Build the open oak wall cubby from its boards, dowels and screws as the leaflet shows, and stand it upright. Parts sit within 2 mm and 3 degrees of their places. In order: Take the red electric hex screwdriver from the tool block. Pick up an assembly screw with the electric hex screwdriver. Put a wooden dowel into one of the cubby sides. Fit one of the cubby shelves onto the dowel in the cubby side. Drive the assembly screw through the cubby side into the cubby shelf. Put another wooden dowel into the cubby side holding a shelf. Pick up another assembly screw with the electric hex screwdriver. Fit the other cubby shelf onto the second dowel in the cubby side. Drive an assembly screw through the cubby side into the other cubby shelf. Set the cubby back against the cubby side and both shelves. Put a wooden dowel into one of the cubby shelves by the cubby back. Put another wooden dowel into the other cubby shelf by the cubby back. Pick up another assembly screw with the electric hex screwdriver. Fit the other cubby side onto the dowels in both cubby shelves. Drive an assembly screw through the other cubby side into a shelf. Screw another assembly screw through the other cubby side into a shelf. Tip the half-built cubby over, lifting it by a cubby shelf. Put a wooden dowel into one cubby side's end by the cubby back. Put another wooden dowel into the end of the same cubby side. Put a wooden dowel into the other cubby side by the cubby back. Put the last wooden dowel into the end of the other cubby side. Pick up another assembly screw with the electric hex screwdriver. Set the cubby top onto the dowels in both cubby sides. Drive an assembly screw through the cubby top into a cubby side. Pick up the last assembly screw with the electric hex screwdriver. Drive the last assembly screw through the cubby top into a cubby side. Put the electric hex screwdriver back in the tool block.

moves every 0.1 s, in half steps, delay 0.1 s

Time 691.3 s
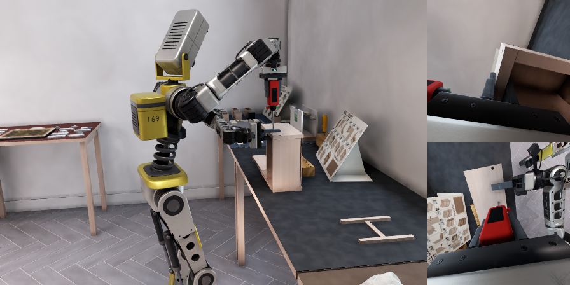C515 R557564665501600499401501484042e535515597 L563602650600500509500600499021e490595714

L502500501
L499500502
L489502501499500502500
L472502499e496502505
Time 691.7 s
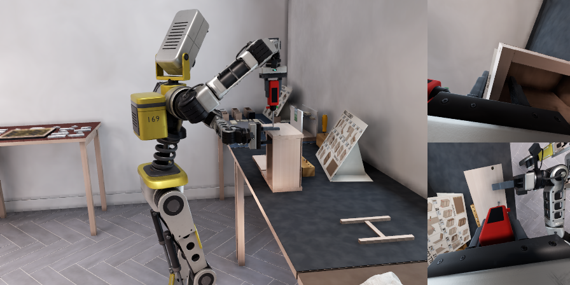C515 R557564665501600499401501484042e535515597 L562603650600502509499600498044e490596714

L453502496e493506505
L443500496e490512502
L450500497e489514501
L464502498e493510499
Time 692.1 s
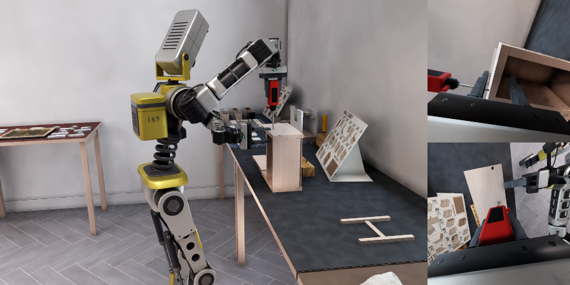C515 R557564665501600499401501484042e535515597 L551602649600502509498600498044e488597715

L482502500
hold
hold
hold
hold
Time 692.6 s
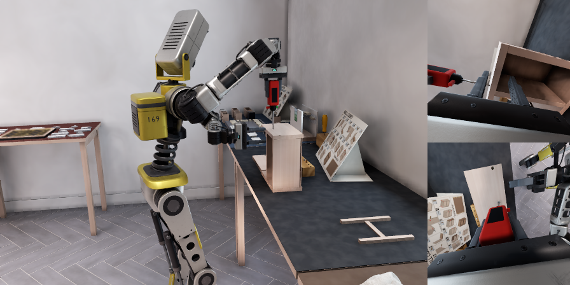C515 R558564665501600499401501484042e535515597 L547602648600502509498600498044e487599715

L504502501
L507504501
hold
L504504501
hold
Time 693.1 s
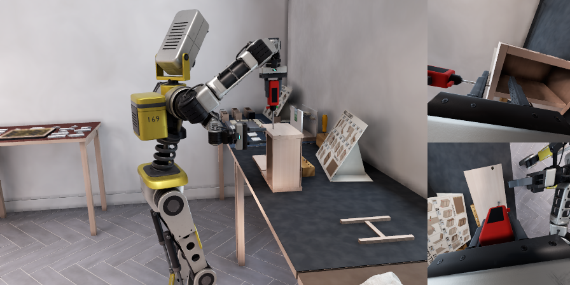C515 R558564665501600499401501484042e535515597 L548603648600502509498600498044e487599715

hold
R503500503502506501500 L491502513
R502476501502500501500 L480504530
R499456502 L474510554
R497454500 L473516574e453482567
